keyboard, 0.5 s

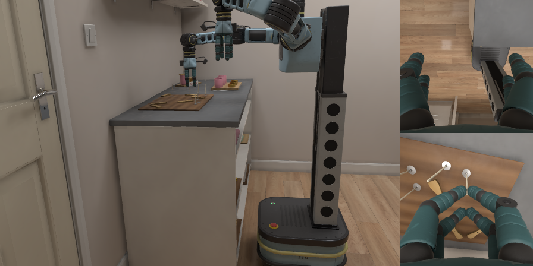R -55 233 1776, 0 100 0, -2 0 -100, 0, tips 19 -7 132, 19 9 132, -19 6 132, -19 -8 131. L 95 77 1388, 0 100 0, 19 0 98, 112, tips 19 66 131, 19 -66 131, -19 -66 131, -19 66 131. Base. Camera 1171, -1 27 96, 100 4 0

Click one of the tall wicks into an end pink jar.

R> a1 r83 w4 q1 thumb 0 2 -1 index 0 -5 -1 ring 0 -2 0
